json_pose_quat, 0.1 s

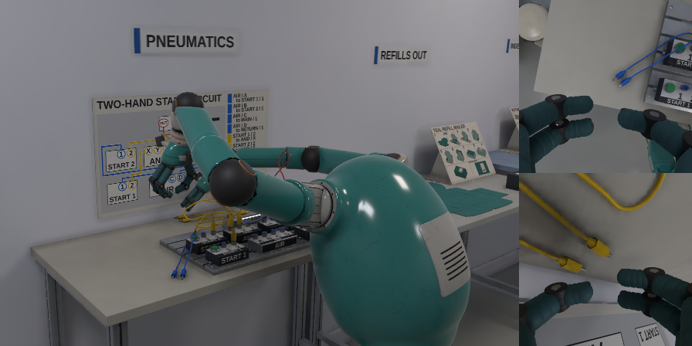R 722 51 899, 39 51 -76, -63 76 18, 21, tips 0 -20 129, 12 18 131, -12 18 131. L 347 421 1101, 28 0 -96, 0 -100 0, 21, tips 0 20 130, 12 -19 131, -12 -18 130. Base. Camera -710 1297 1489, 64 -73 -24, -75 -66 2
{"right": {"position": [0.722, 0.051, 0.899], "rotation": [0.284, -0.290, 0.893, 0.195], "gripper": 0.021, "thumb": [0.000, -0.020, 0.129], "index": [0.012, 0.018, 0.131], "middle": [-0.012, 0.018, 0.131]}, "left": {"position": [0.347, 0.421, 1.101], "rotation": [0.001, 0.990, 0.001, 0.141], "gripper": 0.021, "thumb": [0.000, 0.020, 0.130], "index": [0.012, -0.019, 0.131], "middle": [-0.012, -0.018, 0.130]}, "base": [0.000, 0.000, 0.000]}

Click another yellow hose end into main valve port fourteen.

{"right": {"position": [0.722, 0.051, 0.894], "rotation": [0.284, -0.289, 0.893, 0.195], "gripper": 0.022}, "left": {"middle": [-0.012, -0.017, 0.130]}}
